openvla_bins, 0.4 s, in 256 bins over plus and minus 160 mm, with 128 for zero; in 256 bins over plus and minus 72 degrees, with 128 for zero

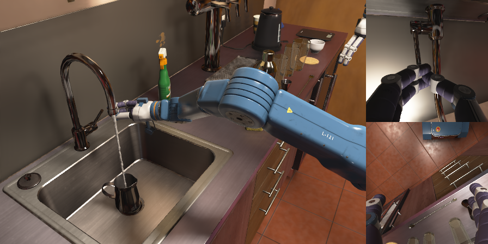R 657 -240 1121, 1 83 56, -92 22 -31, 126, tips 0 -75 146, 12 74 147, -12 74 147. L -227 -34 960, -94 0 33, -29 45 -84, 0, tips 0 1 143, 12 -2 146, -12 -1 145. Camera 1566, -1 -83 -56

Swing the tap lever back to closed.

128 128 128 128 128 128 255 128 128 128 128 128 128 128 128 128 122 156 152 128 128 128 0 128 142 136 128 117 134 128 116 134
